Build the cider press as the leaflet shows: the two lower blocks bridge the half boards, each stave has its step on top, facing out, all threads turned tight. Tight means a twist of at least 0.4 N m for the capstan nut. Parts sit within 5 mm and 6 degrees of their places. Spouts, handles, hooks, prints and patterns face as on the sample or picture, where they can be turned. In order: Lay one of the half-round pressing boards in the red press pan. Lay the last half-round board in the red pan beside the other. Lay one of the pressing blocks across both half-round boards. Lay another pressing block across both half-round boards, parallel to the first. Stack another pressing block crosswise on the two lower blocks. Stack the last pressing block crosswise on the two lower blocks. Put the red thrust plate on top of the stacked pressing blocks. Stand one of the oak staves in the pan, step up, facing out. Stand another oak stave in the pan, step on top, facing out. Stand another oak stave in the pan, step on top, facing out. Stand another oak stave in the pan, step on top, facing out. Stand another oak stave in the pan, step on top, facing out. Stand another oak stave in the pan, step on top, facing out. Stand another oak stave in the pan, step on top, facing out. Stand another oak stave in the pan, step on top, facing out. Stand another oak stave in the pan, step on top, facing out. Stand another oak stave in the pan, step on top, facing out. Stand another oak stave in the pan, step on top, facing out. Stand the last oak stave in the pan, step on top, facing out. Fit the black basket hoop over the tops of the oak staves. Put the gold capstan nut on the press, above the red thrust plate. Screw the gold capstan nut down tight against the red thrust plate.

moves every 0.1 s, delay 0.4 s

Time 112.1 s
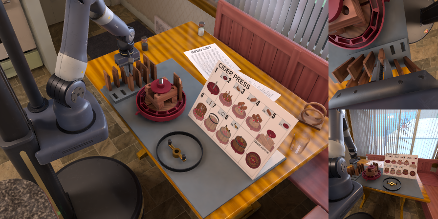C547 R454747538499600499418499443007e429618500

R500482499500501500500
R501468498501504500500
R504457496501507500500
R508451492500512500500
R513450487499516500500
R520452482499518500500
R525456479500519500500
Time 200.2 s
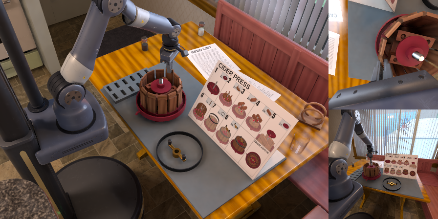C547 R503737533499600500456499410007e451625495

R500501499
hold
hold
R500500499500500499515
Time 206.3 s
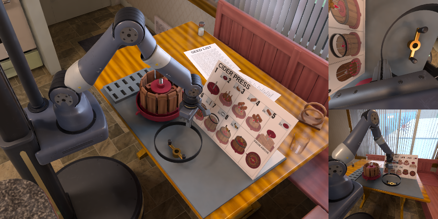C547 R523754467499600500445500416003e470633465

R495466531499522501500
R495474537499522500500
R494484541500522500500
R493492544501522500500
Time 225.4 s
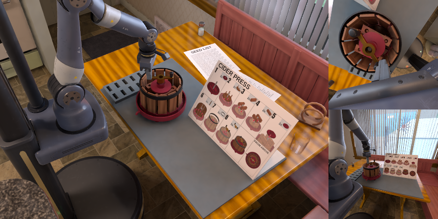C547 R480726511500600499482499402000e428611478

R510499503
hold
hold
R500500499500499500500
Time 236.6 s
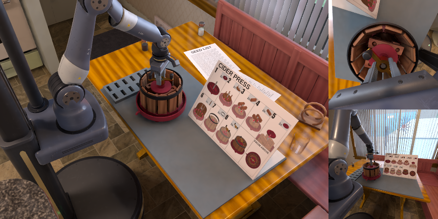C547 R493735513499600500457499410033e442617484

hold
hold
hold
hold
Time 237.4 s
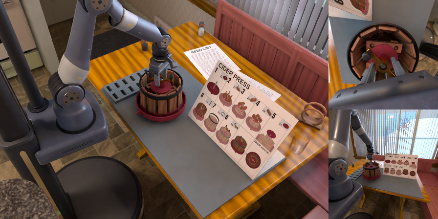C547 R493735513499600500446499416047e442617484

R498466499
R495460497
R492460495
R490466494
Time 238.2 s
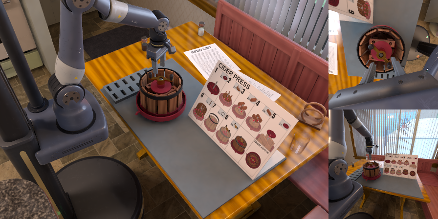C547 R490714512500600500446500416047e430611477

hold
hold
hold
hold
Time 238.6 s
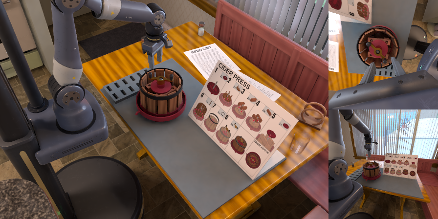C547 R487708510500600500446499416047e424609474

hold
R501500500
hold
hold
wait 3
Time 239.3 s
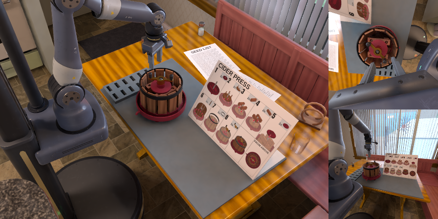C547 R488708510499600499446499416047e424609474

hold
hold
hold
hold
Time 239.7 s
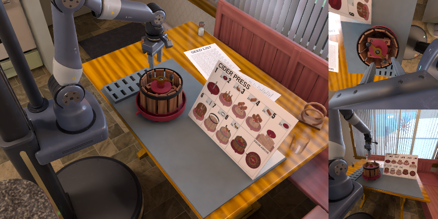C547 R488708510499600499446499416047e424609474

hold
hold
hold
hold
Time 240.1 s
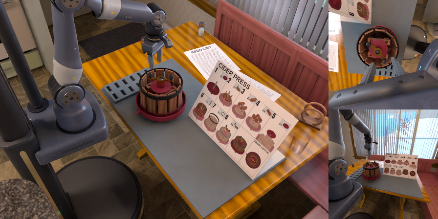C547 R488708510499600499446499416047e424609474

done
